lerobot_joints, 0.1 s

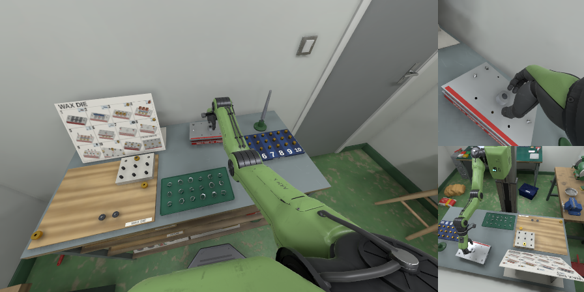R joints 53 -7 49 -64 -4, 743 -68 96, 2 3 -100, 99 15 2, 44, tips 15 17 125, 23 77 126, 7 77 126, -10 40 66. Torso joints 748. Base. Camera 126 -11 648, 63 -10 -77, -15 -99 0
{"j1.pos": 52.8, "j2.pos": -6.8, "j3.pos": 48.6, "j4.pos": -63.5, "j5.pos": -4.1, "grip.pos": 46, "thumb_x.pos": 15.2, "thumb_y.pos": 17.5, "thumb_z.pos": 124.9, "index_x.pos": 23.3, "index_y.pos": 76.6, "index_z.pos": 125.6, "middle_x.pos": 6.8, "middle_y.pos": 76.6, "middle_z.pos": 125.6, "ring_x.pos": -9.8, "ring_y.pos": 40.4, "ring_z.pos": 65.7, "t1.pos": 747.5, "forward.pos": 0.0, "left.pos": 0.0, "turn_left.pos": 0.0}

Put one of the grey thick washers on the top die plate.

{"j1.pos": 46.8, "j2.pos": -5.1, "j3.pos": 61.9, "j4.pos": -72.4, "j5.pos": -3.5, "grip.pos": 46, "thumb_x.pos": 15.4, "thumb_y.pos": 17.8, "thumb_z.pos": 124.8, "index_x.pos": 23.3, "index_y.pos": 76.7, "index_z.pos": 125.6, "middle_x.pos": 6.7, "middle_y.pos": 76.1, "middle_z.pos": 125.5, "ring_x.pos": -9.8, "ring_y.pos": 40.5, "ring_z.pos": 65.9, "t1.pos": 747.5, "forward.pos": 0.0, "left.pos": 0.0, "turn_left.pos": 0.0}
